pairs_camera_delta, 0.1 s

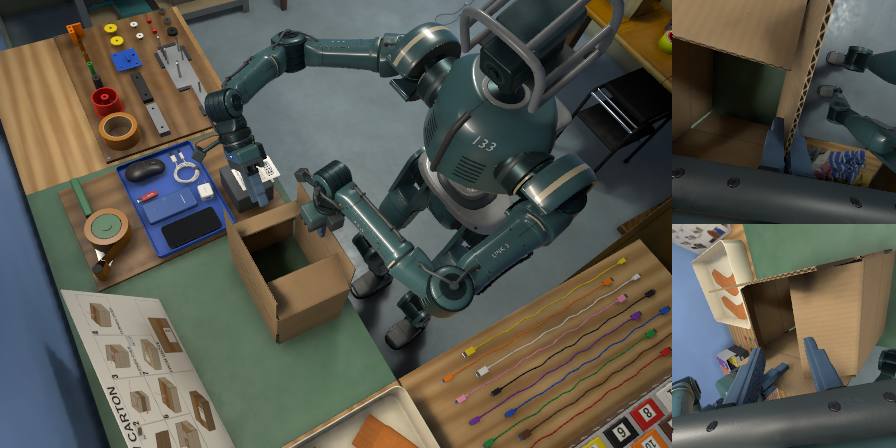R -169 -57 1108, 28 88 37, -45 -22 87, 44. L -28 15 1167, -11 48 87, 86 -40 33, 3. Base. Camera 1268, 11 -48 -87

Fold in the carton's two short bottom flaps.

L: position x=+1 y=-1 z=+0 rotation rx=+0.3 ry=-0.1 rz=-0.4 grip=+27 | base forward=+0 left=+0 turn_left=+0.0
